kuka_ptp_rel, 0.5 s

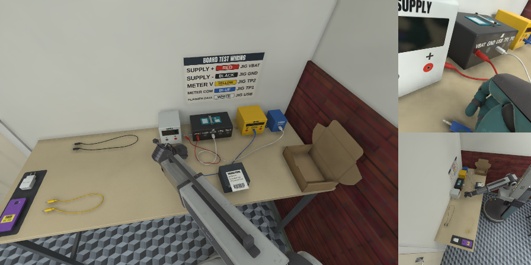R joints -34 74 140 -43 -62 113, 670 292 10, 28 19 -94, 57 -82 0, 7, tips 17 29 104, 18 66 105, 7 36 86, -8 31 78, -18 32 70. Torso joints 688. Base. Head 0 46. Camera 34 172 849, 69 0 -72, 0 -100 0

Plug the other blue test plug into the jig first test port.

PTP_REL {A1 0.08, A2 -1.47, A3 5.9, A4 -0.54, A5 1.41, A6 0.67}
GRIP(6.0)
SET_thumb({thumb_x 0.3, thumb_y 1.6, thumb_z 0.3})
SET_index({index_x 0.2, index_y -1.2, index_z 0.1})
